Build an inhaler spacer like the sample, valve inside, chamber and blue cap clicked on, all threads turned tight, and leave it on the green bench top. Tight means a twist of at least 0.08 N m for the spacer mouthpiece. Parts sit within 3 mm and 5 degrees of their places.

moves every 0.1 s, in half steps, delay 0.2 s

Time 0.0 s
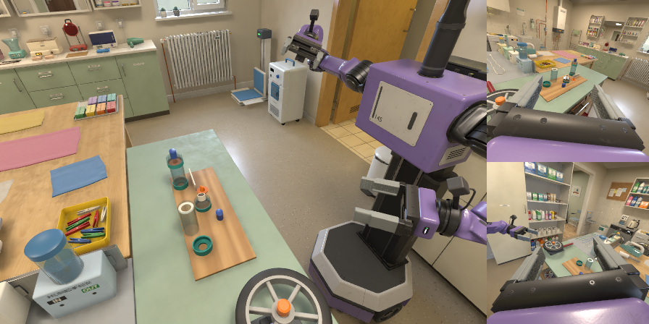C537 R538551444468507406410466528094e585586565 L556597344411507544545501590094e689603320

hold
B505500500
B518500500
B534500500
B546500500
B551500500
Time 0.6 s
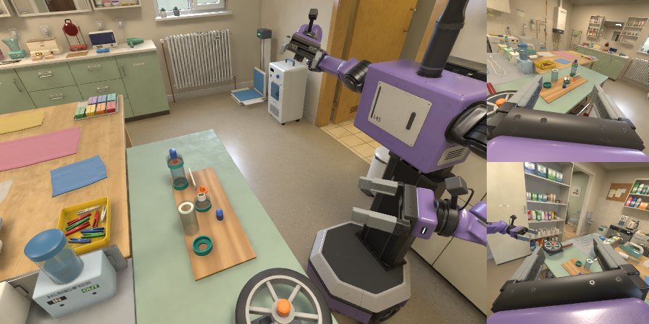C537 R535550443468506406410466528094e582587564 L553596343411506544544502590094e686603319

B549500501
B540500501
B525500500
hold
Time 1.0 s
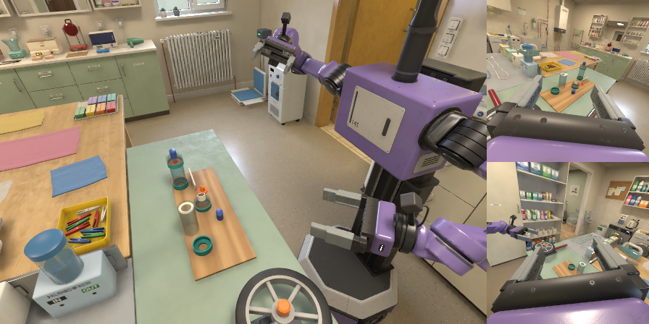C537 R513552435468507406410466528094e563586557 L531597335411507544544501590094e667603313

hold
hold
hold
hold
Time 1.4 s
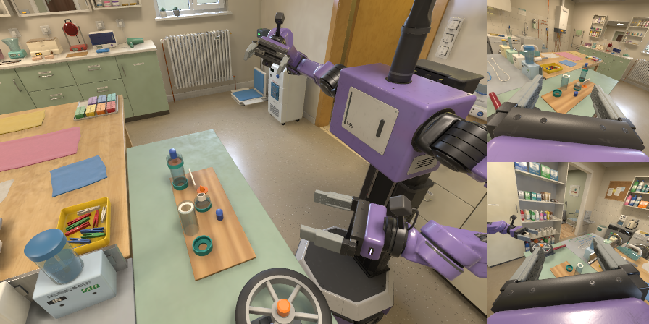C537 R510551434468507406410466528094e557586555 L529596334411507544545501590094e661603310

hold
hold
hold
L470522519497498494486
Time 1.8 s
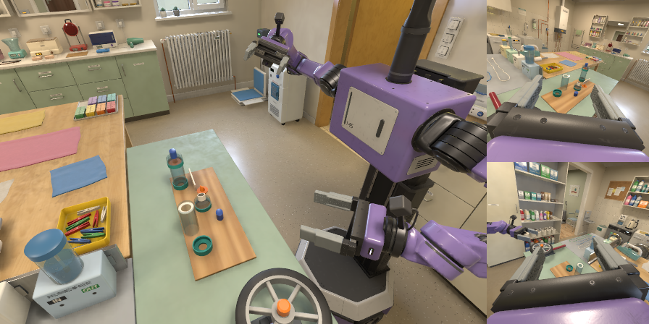C537 R510551434468507406410466528094e557586555 L528597334411507544544501590094e661603310

L434546537495496489500
L406566552494496483500
L399572557492496483500
L404570552490494483500
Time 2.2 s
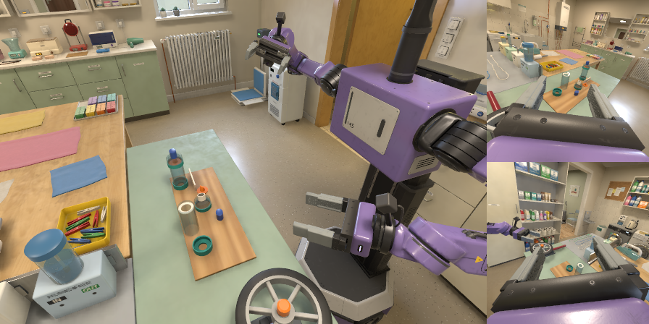C537 R510551434468507406410466528094e557586555 L523600337411510543544501590080e657599308

L410570548490492483500
L408574552492492481500
L403576558494494481500e352464494
L399578561494494481500
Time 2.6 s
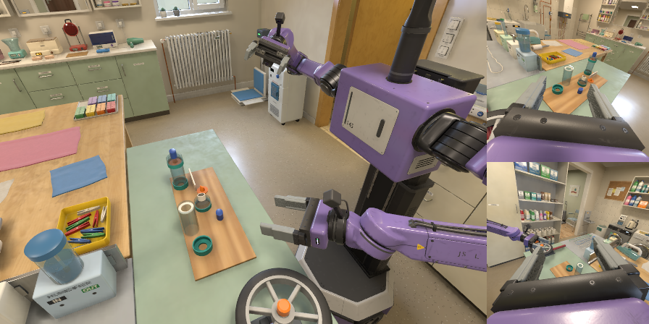C537 R510551434468507406410466528094e557586555 L508611345411521540541501591080e638583299

L397578561492494481500
L397576561492494481500
L399574561492494481500
L399574561492494481500
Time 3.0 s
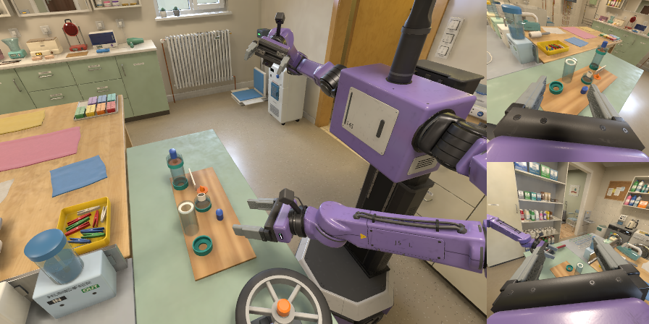C537 R510551434468507406410466528094e557587555 L491623354413531537539500592080e614578299

L399574561492494481500
L397574559492492481500
L399572559492492481500
L418558549494494485500
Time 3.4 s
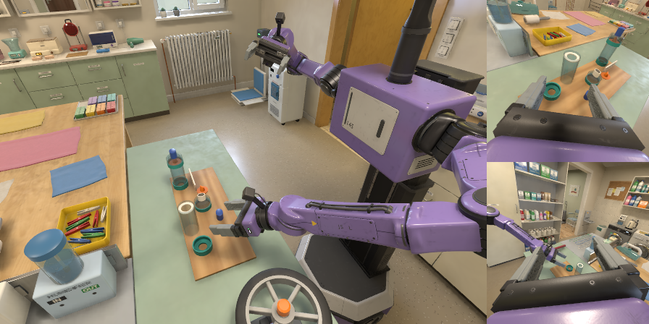C537 R510551434468507406410466528094e557587555 L475635364415542533536500593080e590575308

L450534533
L478514514498498496500
L494504503
hold
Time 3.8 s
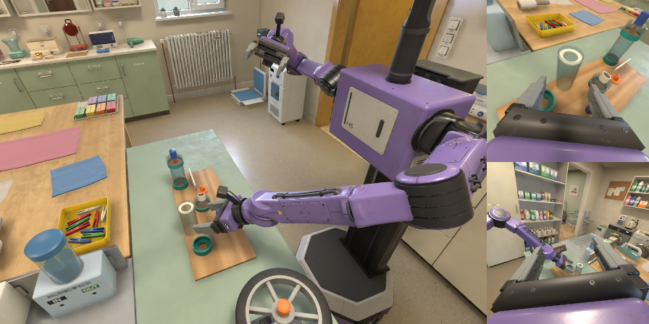C537 R510551435468507406410466528094e557587555 L463644371418549529534500594080e573574321

hold
L475518507
L450534515
L432546519
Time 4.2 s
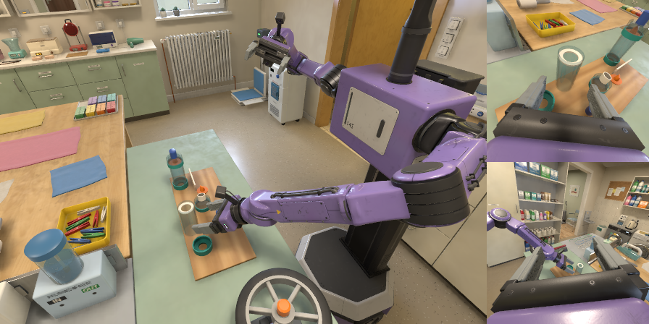C537 R510551434468507406410466528094e557587555 L462644371418550529533500594080e572574322

L425548520
L440540517
L456528513
L477514508
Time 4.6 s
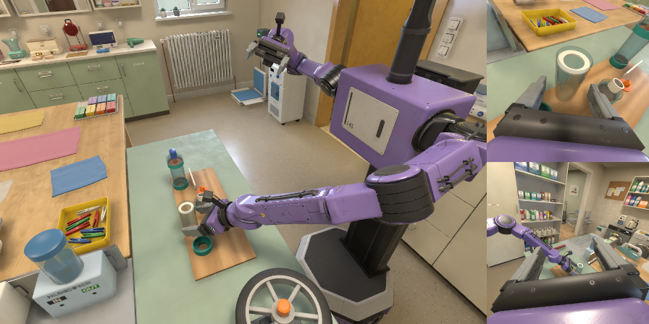C537 R510551434468507406410466528094e557587555 L452651374418550529534500594080e565581329

hold
L496502502
hold
hold
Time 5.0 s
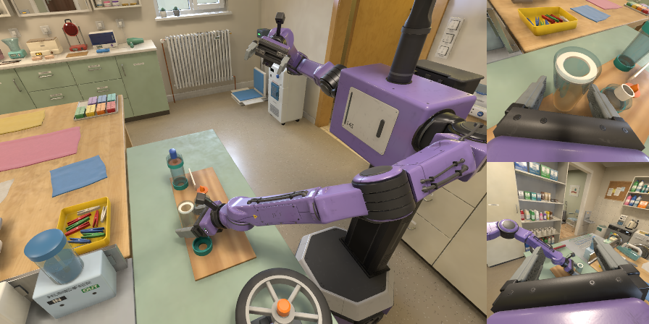C537 R510551434468507406410466528094e557587555 L448654375418550529534500594080e562585334

hold
L500500500500500500460
L500500500500500500460
L500500500500500500460
L500500500500500500490
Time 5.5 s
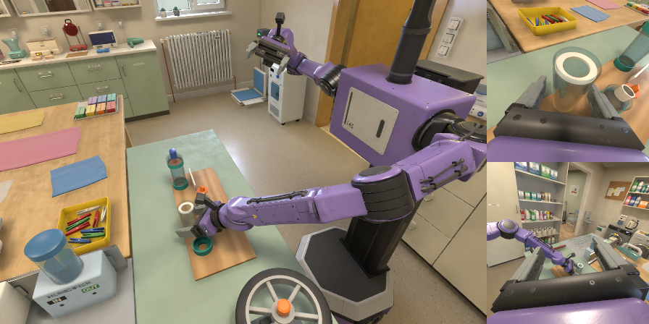C537 R510551434468507406410466528094e557587555 L448654376418550529533500594069e562585335

L507480493500498500490
L514444479500498500490
L533426455500492500500
L555438426500486500500
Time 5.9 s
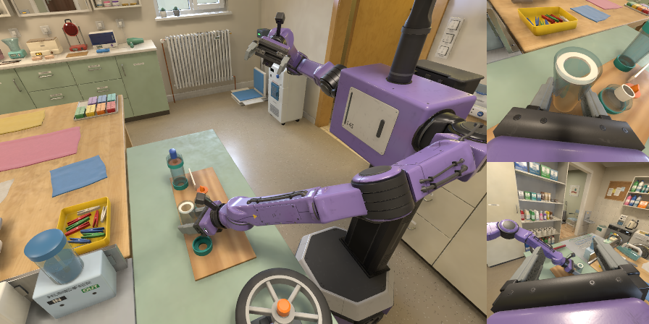C537 R510551434468507406410466528094e557587555 L448653375418550529533500594052e562585334

L564474416500484500500
L557510424500486498500
L538526446
L519524470
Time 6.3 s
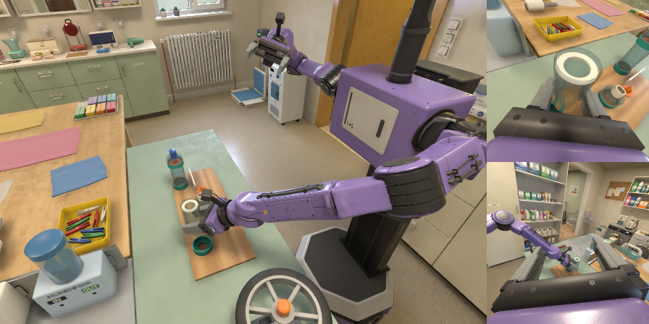C537 R510551435468507406410466528094e557587555 L455644366417550524528500596052e568575326

L507512489500498500500
L502504496
hold
hold
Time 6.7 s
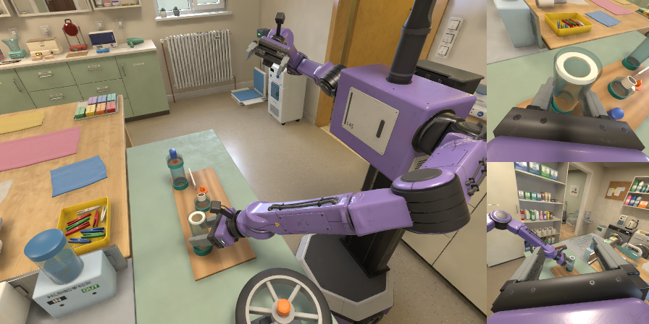C537 R510551434468507406410466528094e557587555 L459647360416550521524500597052e572577321

L498504498
L496508498
L496510498
L498512500
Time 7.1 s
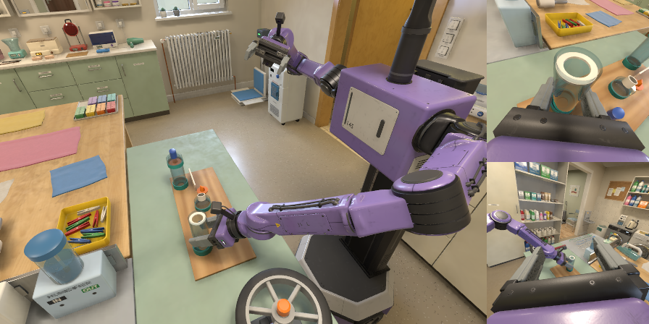C537 R510551434468507406410466528094e557587555 L459647359416550521524500597052e573577321

L498512500
L500514500
hold
hold
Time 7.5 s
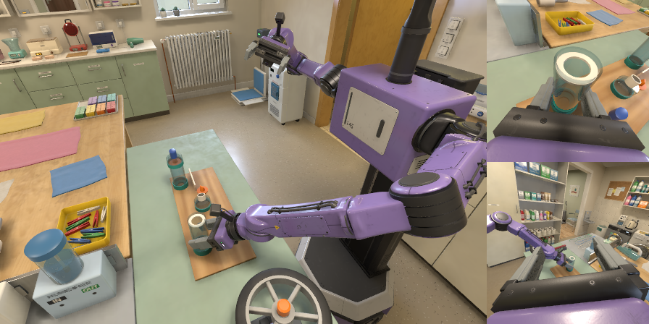C537 R510551434468507406410466528094e557587555 L459649359416550521524500597052e572579321

L500502498
hold
hold
hold
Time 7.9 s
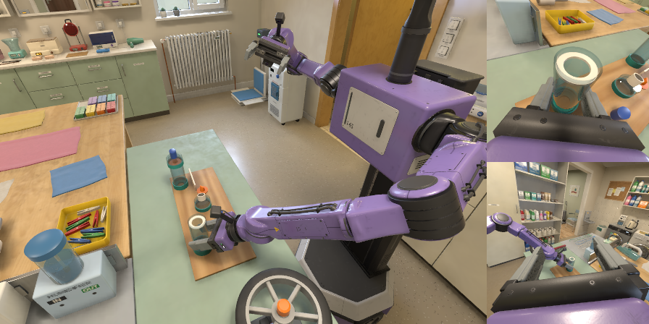C537 R510551434468507406410466528094e557587555 L459651359416550521524500597052e572580321

L500508500
L500518500
L500524500
L500524502
L502528500
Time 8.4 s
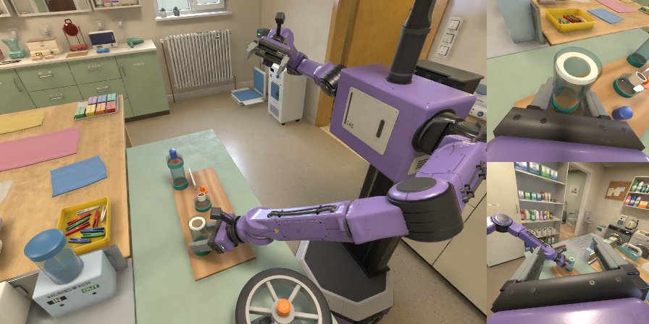C537 R510551434468507406410466528094e557587555 L459652359416550521524500597052e572581321

L502532500
hold
L500528502
hold
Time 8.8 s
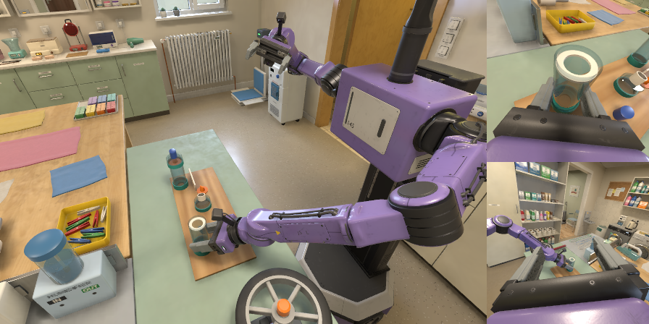C537 R511551435468507406410466528094e557587555 L459653359415549520523500597051e572584320

L498524502
hold
hold
R467544490512512483460 L498506502500500498500
R442586481522526468460 L502490502500502498500
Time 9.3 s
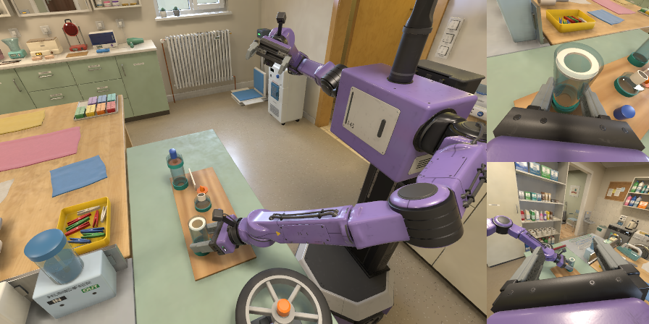C537 R511551435468507406410466528094e557587555 L459653359415548520523500597051e573585320

R420620475529536457475 L523472507500506500500
R416630475529542455500 L553456512500510500500e538452468
R420630477529546455500 L593458518500516502500e560458450
R424632477527550457500 L624472526500522500500
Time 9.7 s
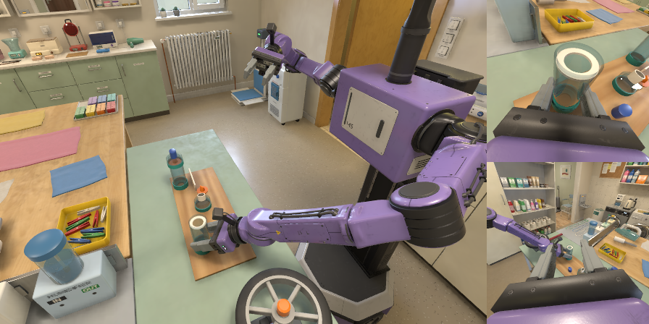C537 R502564432459523412410477536048e554583553 L460651359416549522525500597051e573583320

R424634477526554461500 L642490530500526500500
R422636477524558464500 L650498531502528500500
R424634479522560468500 L651502533502528500500
R428634480517562472500 L647504532502528500500
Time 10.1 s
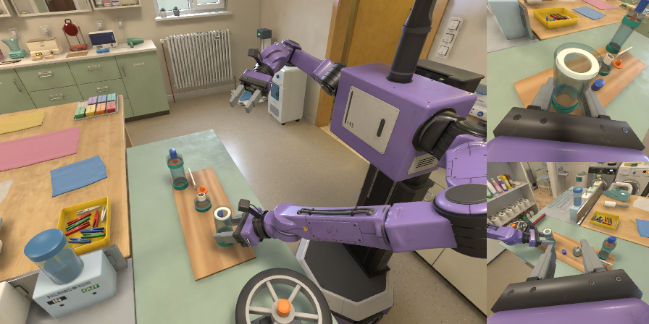C537 R490585428446546430418491557048e545572547 L480647363418549530535501594051e584577311

R434634483513562475500 L616522527500522500500
R436634483508564481500 L578544519500516500500
R437636483503560488500 L539550510
R440636481500554496500 L516544504
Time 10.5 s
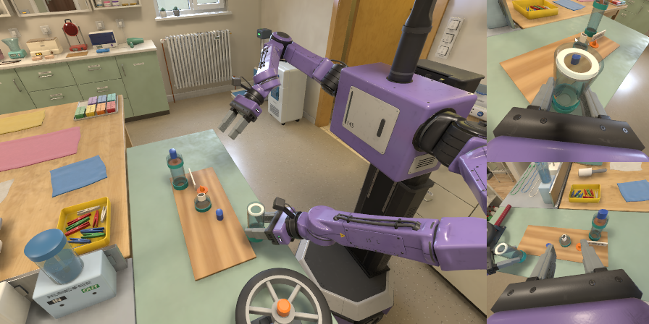C537 R478606425436562455440496580048e532562533 L501649367423549541547501588051e601579302

R443636484498550500500 L506526501
R445636484496548502500
R447636486494548503500
R449630484494544503500
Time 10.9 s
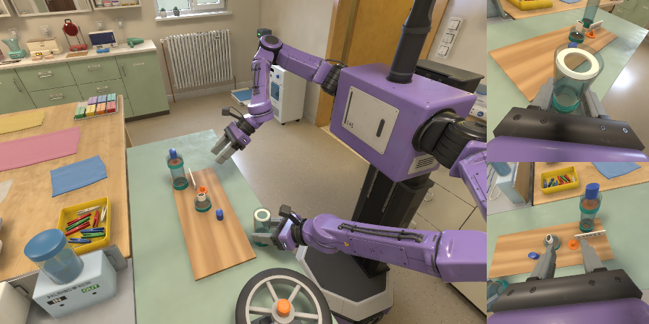C537 R468628422428565476467497594048e520561515 L504655368424548544550500587051e604585301

R465594488496532504500
R481554494
R494520497500508502500
hold
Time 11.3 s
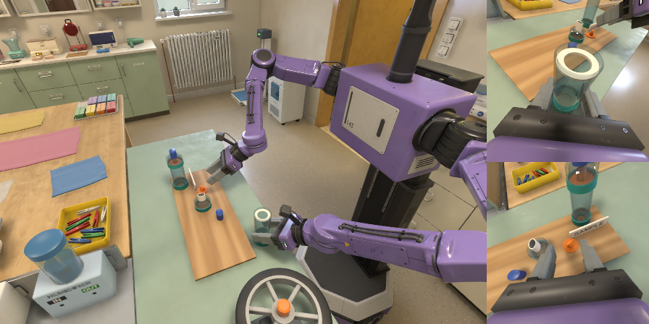C537 R461647420423563491488500599048e513570498 L504655368424548544550500587051e604586301

R500502500
hold
R490510501
R472526499
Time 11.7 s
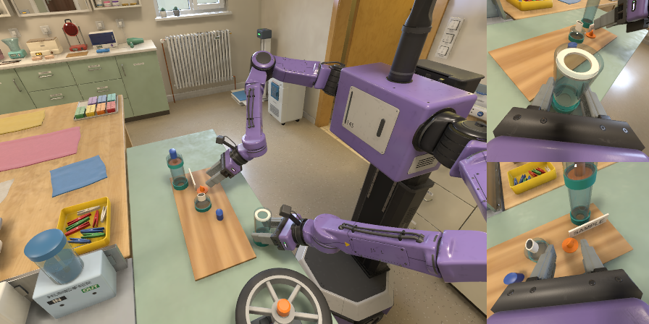C537 R460648420422563493490500600048e512572496 L504655368424548544550500587051e604586301

R458540497
R452546497
R456540497
R466532498
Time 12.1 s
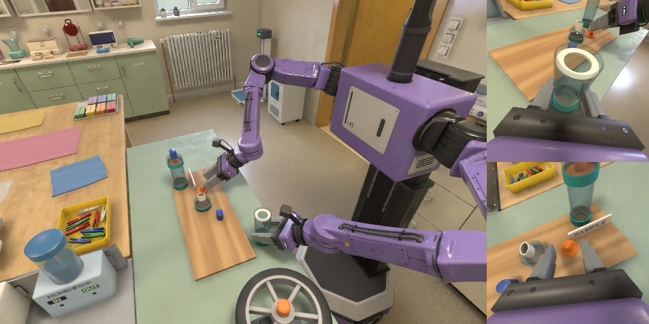C537 R456652419422563493490500600048e512574495 L504655368424548544550500587051e604586301

R478520500
hold
hold
hold
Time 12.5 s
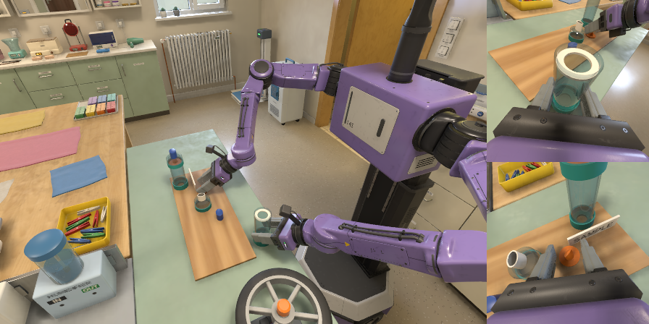C537 R451657419423563493490500600048e511579492 L504655368424548544550500587051e604586301

hold
R500502500500500500464
hold
hold
hold
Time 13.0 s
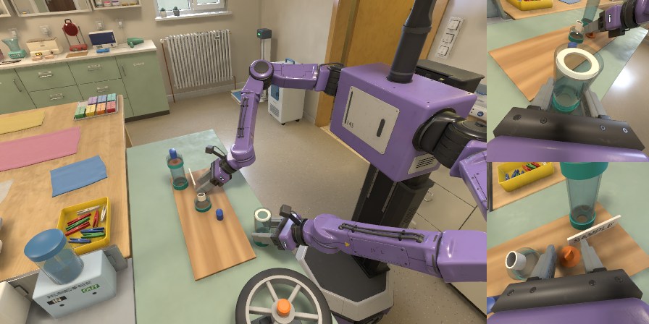C537 R450657419422563493490500600034e511579492 L504655368424548544550500587051e604586301

R507478493500496500500
R518438480500488500494
R539406460500476500500
R561398438500464500500
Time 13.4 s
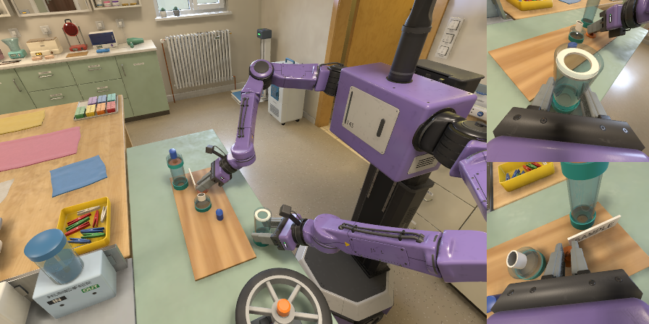C537 R451656419422563492489500599017e511579492 L504655368424548544550500587051e604586301

R577402422500454500500
R586408415500448500500
R590414411500444500500
R597420408500442500500
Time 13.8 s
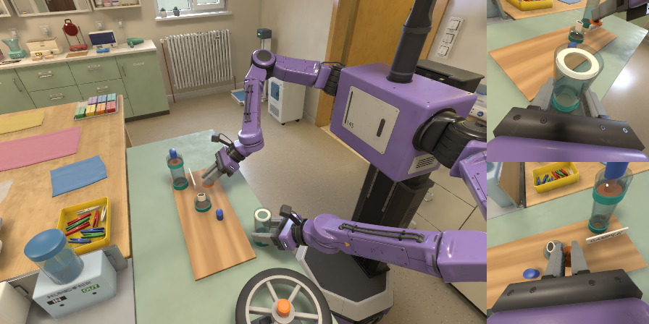C537 R460640409425563477470500595016e512570496 L504655368424548544550500587051e604586301

R603430403500442498500
R608442399500440498500
R612456396500440498500
R616472394498440500500
